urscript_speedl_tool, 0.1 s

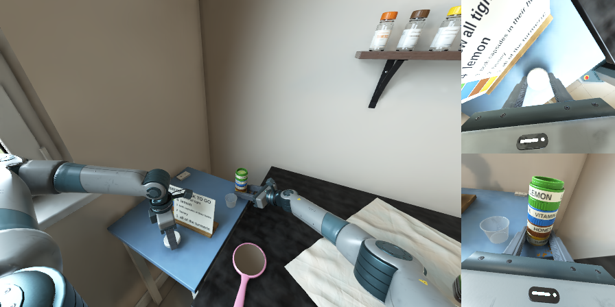R 54 599 655, -71 34 61, 65 0 76, 57. L -216 592 389, 0 100 0, 46 0 -89, 57. Base. Camera 617, 0 51 86, 100 0 0

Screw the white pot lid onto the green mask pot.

speedl(in_tool([0.000, 0.000, 0.000, 0.00, 0.00, 0.00]), a=5) # right
rq_move(163) # right
speedl(in_tool([0.046, 0.000, -0.192, -0.02, -0.01, -0.73]), a=5) # left
rq_move(161) # left
set_base([0.000, 0.000, 0.00])
